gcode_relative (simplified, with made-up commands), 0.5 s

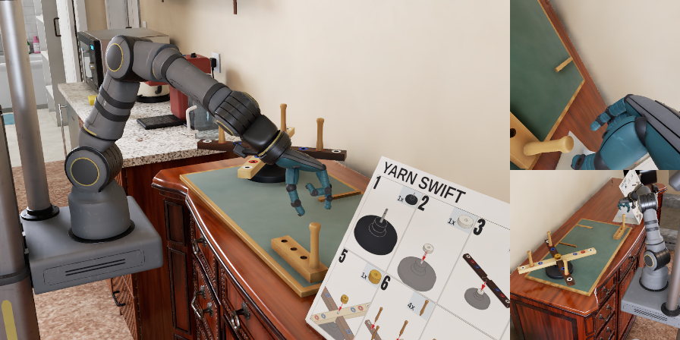R 374 -428 153, 5 -34 -94, 99 -12 10, 24, tips 13 14 105, 13 65 106, 5 36 62. Base. Camera -118 -1275 565, 38 86 -33, 91 -41 -2

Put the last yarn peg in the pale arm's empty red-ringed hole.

G91 G1 X0.1 Y0.2 Z-1.4 A0.0 B0.0 C0.0 S24.4
